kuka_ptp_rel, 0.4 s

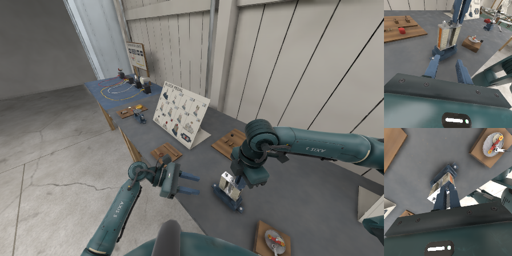R joints 73 59 -78 135 -98 94 159, 320 -204 142, 0 0 -100, -100 -9 0, 9. L joints 12 6 -24 101 -103 83 -68, 359 -62 94, -17 -93 -34, -98 19 -2, 40. Torso joints 444. Base. Camera 115 -12 546, 79 -11 -60, -14 -99 0

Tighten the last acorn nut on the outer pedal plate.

R: PTP_REL {A1 -0.21, A2 0.01, A3 0.34, A4 0.01, A5 0.05, A6 0.15, A7 4.86}
R: GRIP(24.4)
